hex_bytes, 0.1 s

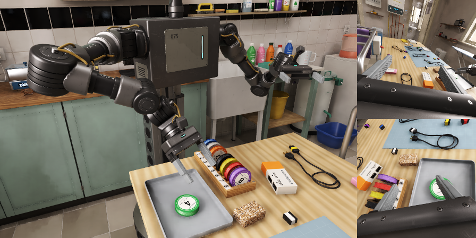R 50 409 562, 54 69 -49, -72 8 -69, 88. L 457 238 862, -5 7 -100, -100 -2 5, 110. Base. Camera 509, -1 40 91, 100 3 0

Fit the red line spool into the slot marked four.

8167557FC7BE754872324800800800800800800000800800800
